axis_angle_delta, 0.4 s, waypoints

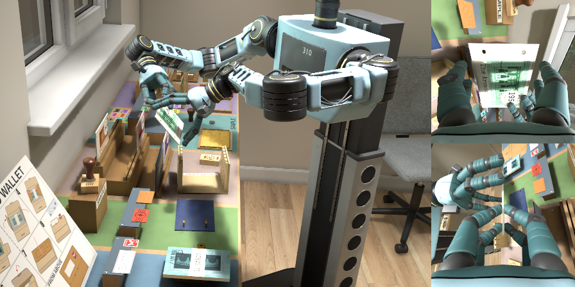R 432 -201 262, -3 85 -52, 67 -37 -64, 0, tips 19 -6 130, 19 6 131, -19 7 131, -19 -6 131. L 440 -121 241, 67 -37 -64, 56 -31 77, 112, tips 19 66 131, 19 -66 131, -19 -66 131, -19 66 131. Base. Camera 959 1081 795, -44 -79 -42, -89 46 6

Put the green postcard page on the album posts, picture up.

right position: 0.0 0.0 0.0; thumb: 0.0 2.0 -1.2; index: 0.0 -3.1 -2.2; middle: 0.0 -3.1 -2.2; ring: 0.0 3.0 -2.1
left position: 0.3 -0.1 -0.4; rotation: -0.52 -0.78 -0.34 0.1; thumb: 0.0 0.0 0.0; ring: 0.0 0.0 0.0
base: 0.0 0.0 0.0
